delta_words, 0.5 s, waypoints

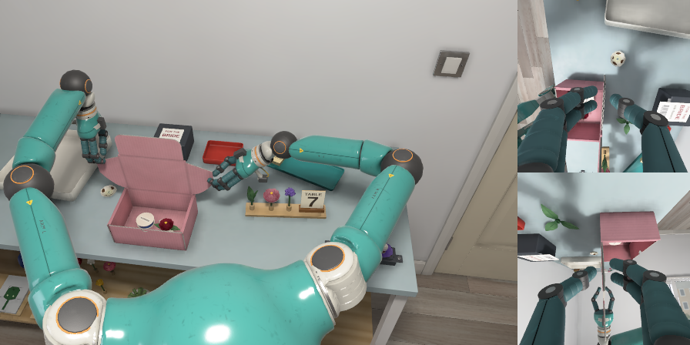R -126 899 865, -81 59 7, -8 0 -100, 19, tips 0 -19 146, 12 16 147, -12 17 147. L -452 850 909, 0 100 -1, 12 1 99, 17, tips 0 17 146, 12 -17 147, -12 -17 147. Base. Camera 1068, 0 71 70, 100 0 0

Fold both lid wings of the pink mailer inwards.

R left 28 down 19 away 4 ccw 1 close 7t500504500i500498500m500498500 L left 2 down 36 away 2 tipaway 0 close 4t500498500i500502500m500502500 B500500500
